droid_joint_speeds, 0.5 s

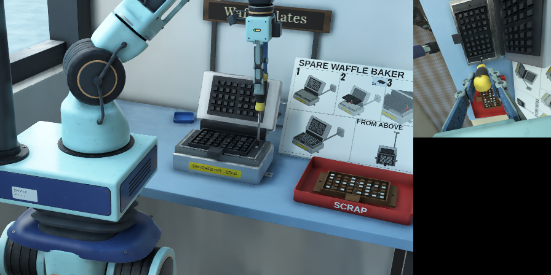R joints 58 42 50 88 -38 67 -87, 517 -248 260, -1 -7 -100, 100 -4 -1, 31. Torso joints 426. Base. Camera -936 -456 713, 90 22 -39, 25 -97 4

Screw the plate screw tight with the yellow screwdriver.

[0.12, 0.06, 0.13, 0.07, -0.10, -0.06, -0.68, 0.85, 0.000, 0.000, 0.000, 0.000]
